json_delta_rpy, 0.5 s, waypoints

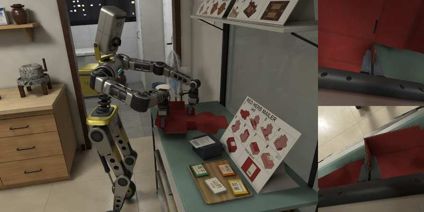R 378 -103 39, -5 0 -100, 0 100 0, 2. L 553 113 27, -17 0 -98, -1 100 0, 2. Base. Camera 511 -1474 754, -10 92 -39, 99 9 -6

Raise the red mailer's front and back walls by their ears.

{"right": {"position": {"x": 13.3, "y": 0.2, "z": -2.1}, "rotation": {"roll": -0.2, "pitch": 22.1, "yaw": -0.1}, "grip": 0.00}, "left": {"position": {"x": -0.2, "y": 0.0, "z": 0.1}, "rotation": {"roll": -0.1, "pitch": 0.1, "yaw": 0.0}, "grip": 0.00}, "base": {"forward": 0.0, "left": 0.1, "turn_left": 0.0}}
